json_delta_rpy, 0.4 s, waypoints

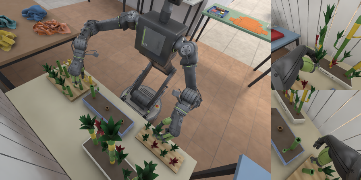R 538 -208 192, 0 0 -100, 90 43 0, 37, tips 15 21 124, 24 72 125, 6 73 125, -10 40 66, -21 40 59. L 536 363 299, 53 -45 -72, -69 -73 -6, 5, tips 16 -36 124, 24 -57 125, 6 -56 125, -10 -43 56, -22 -42 51. Base. Camera 801 367 872, -53 -31 -79, -64 76 13

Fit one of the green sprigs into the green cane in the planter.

{"right": {"position": {"x": 37.6, "y": -67.4, "z": -26.6}, "rotation": {"roll": 0.0, "pitch": -0.1, "yaw": 24.5}, "grip": 0.39, "thumb": {"thumb_x": 0.0, "thumb_y": -0.4, "thumb_z": 0.2}, "index": {"index_x": 0.0, "index_y": 0.4, "index_z": 0.0}, "middle": {"middle_x": 0.0, "middle_y": 0.1, "middle_z": 0.0}, "ring": {"ring_x": -0.1, "ring_y": -0.2, "ring_z": -0.1}, "little": {"little_x": -0.1, "little_y": -1.0, "little_z": 0.9}}, "left": {"position": {"x": 1.3, "y": -139.7, "z": 14.8}, "rotation": {"roll": 0.8, "pitch": 0.1, "yaw": -5.7}, "grip": 0.00, "thumb": {"thumb_x": 0.8, "thumb_y": -10.4, "thumb_z": -3.1}, "index": {"index_x": -1.1, "index_y": 5.7, "index_z": -1.9}, "middle": {"middle_x": -0.4, "middle_y": 5.2, "middle_z": -2.3}, "ring": {"ring_x": -0.4, "ring_y": 0.4, "ring_z": 0.1}, "little": {"little_x": 0.4, "little_y": 0.2, "little_z": 0.1}}, "base": {"forward": 0.1, "left": -0.1, "turn_left": 0.0}}
